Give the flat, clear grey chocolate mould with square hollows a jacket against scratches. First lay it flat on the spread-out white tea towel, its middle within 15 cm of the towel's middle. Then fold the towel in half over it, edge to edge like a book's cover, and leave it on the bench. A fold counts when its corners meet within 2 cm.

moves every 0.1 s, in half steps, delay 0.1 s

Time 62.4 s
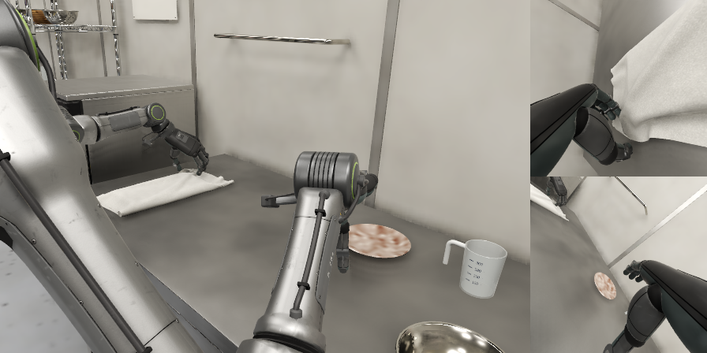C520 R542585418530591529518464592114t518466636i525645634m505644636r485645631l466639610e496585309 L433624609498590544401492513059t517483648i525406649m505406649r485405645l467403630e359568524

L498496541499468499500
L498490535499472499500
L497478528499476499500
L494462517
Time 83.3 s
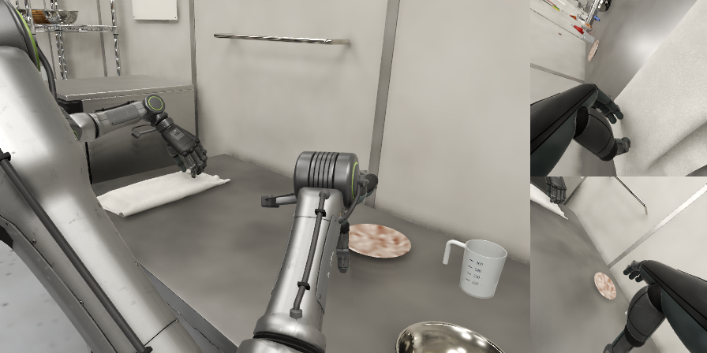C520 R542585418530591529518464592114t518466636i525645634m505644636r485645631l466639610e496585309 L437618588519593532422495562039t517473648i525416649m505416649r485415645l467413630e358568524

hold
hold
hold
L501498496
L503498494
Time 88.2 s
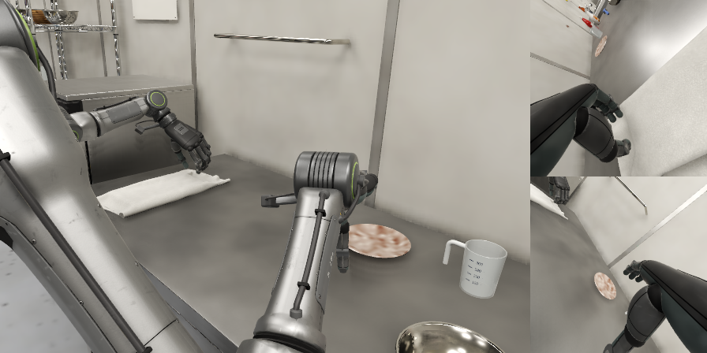C520 R542585418530591529518464592114t518466636i525645634m505644636r485645631l466639610e496585309 L440614587516594530415498553046t517476648i525412649m505412649r485412645l467410630e358567524

L481502532483460497500
L481502532483458497500
L481500532483458497500
L483500534483458497500
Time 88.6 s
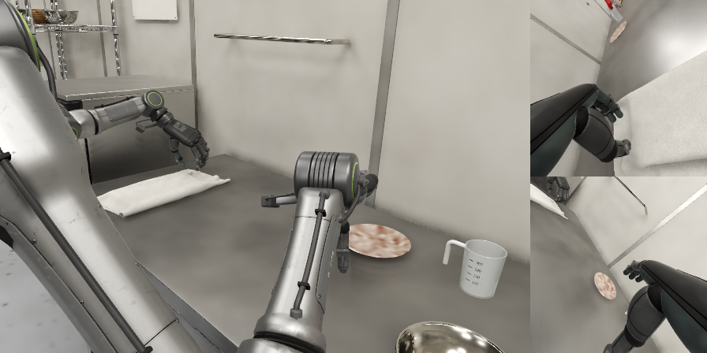C520 R542585418530591529518464592114t518466636i525645634m505644636r485645631l466639610e496585309 L437614593511597523405504532046t517476648i525413649m505412649r485412645l467410630e357566526

L483500534484458498500
L483502534484458498500
L481500532484458498500
L481500532484458496500
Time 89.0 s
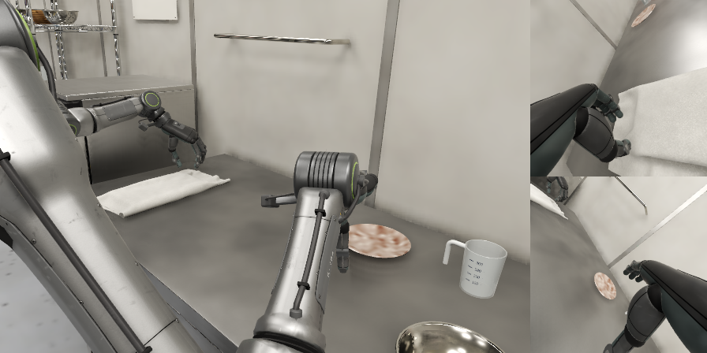C520 R542585418530591529518464592114t518466636i525645634m505644636r485645631l466639610e496585309 L434615598507599515400507507046t517476648i525413649m505412649r485412645l467410630e356564527

L481500532483458497500
L481502532483458497500
L481500532484458498500
L481502532484458498500
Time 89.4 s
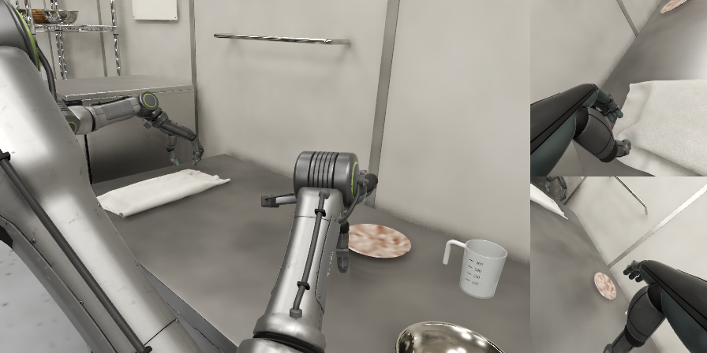C520 R542585418530591529518464592114t518466636i525645634m505644636r485645631l466639610e496585309 L431615604507600506402508481046t517476648i525413649m505412649r485412645l467410630e356562529

L480502534484458498500
L480502534483458497500
L481502532484460498500
L483504528486462497500
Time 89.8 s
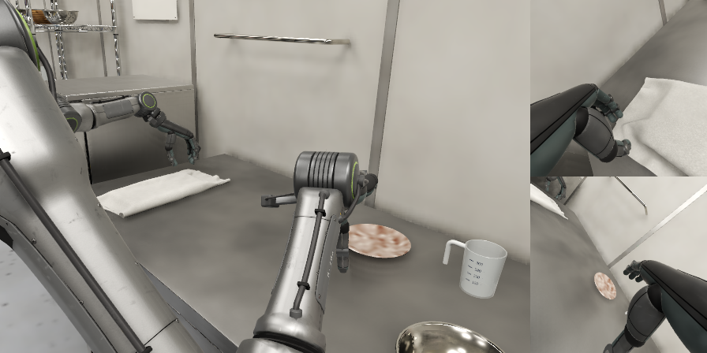C520 R542585418530591529518464592114t518466636i525645634m505644636r485645631l466639610e496585309 L428616609507600498410505457046t517476648i525413649m505412649r485412645l467410630e356560530

L486508522489466497500
L487516515490472498500
L491522511494478500500
L496528504497484500500
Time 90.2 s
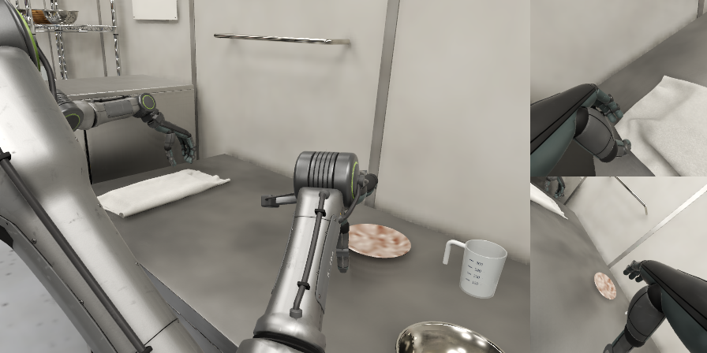C520 R542585418530591529518464592114t518466636i525645634m505644636r485645631l466639610e496585309 L425618614510599491421502439046t517476648i525413649m505412649r485412645l467410630e357557531

L497528500500488500500
hold
hold
hold
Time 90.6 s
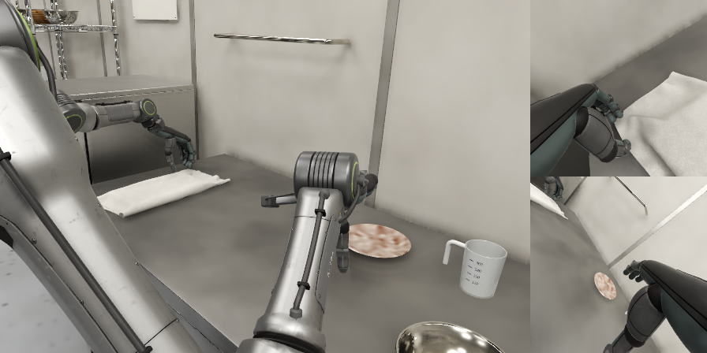C520 R542585418530591529518464592114t518466636i525645634m505644636r485645631l466639610e496585309 L425623615511599490426501433046t517476648i525413649m505412649r485412645l467410630e359558530

hold
hold
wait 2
L499496496
hold
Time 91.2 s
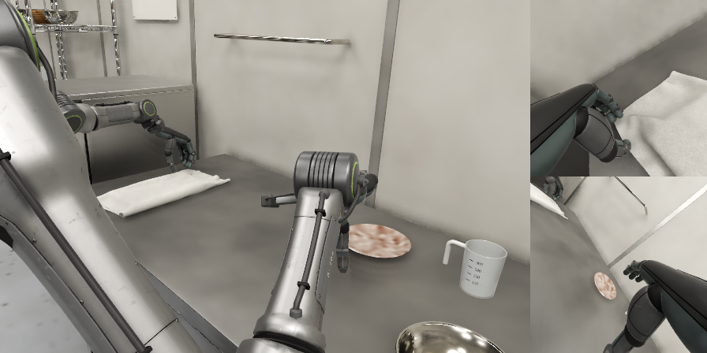C520 R542585418530591529518464592114t518466636i525645634m505644636r485645631l466639610e496585309 L425623615511599491426502432046t517476648i525413649m505412649r485412645l467410630e359559530

hold
L504502496500490500500
L506508494500482500500
L507514493
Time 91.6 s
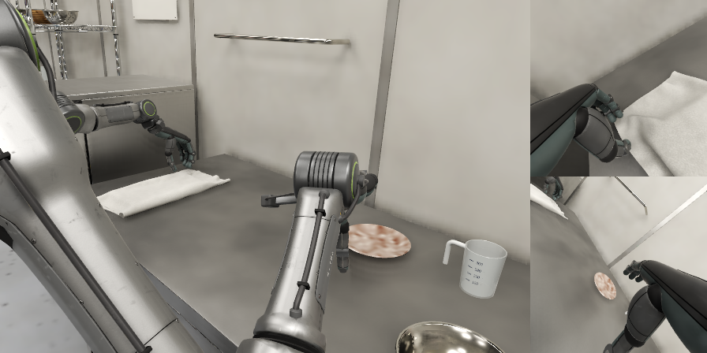C520 R542585418530591529518464592114t518466636i525645634m505644636r485645631l466639610e496585309 L425623615511599491428502431046t517476648i525413649m505412649r485412645l467410630e359559530

L503516494
L506510494500502500500
L510504493500508500500
L516502487500514500500t501500500
